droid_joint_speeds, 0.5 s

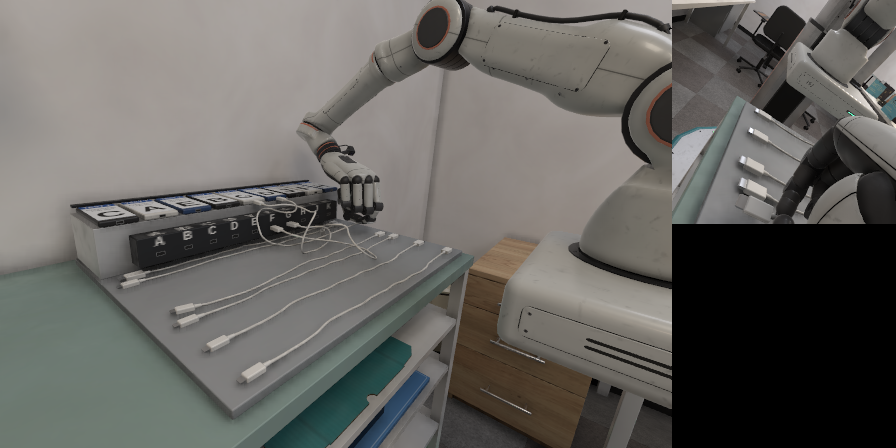R joints 9 61 58 -54 141 126, 575 -99 36, -20 4 -98, -96 17 21, 0, tips 24 56 154, 27 74 156, 9 62 100, -14 58 89, -30 57 81. Torso joints 507. Base. Camera 122 546 254, 62 -74 -27, -76 -65 5

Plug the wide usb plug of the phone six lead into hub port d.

[0.00, -0.01, 0.00, -0.01, 0.01, -0.01, 1.00, 0.002, 0.008, -0.003, 0.001, -0.005, -0.002, 0.000, 0.002, -0.011, 0.000, 0.004, -0.010, 0.001, 0.002, -0.009, 0.000, 0.000, 0.000, 0.000]
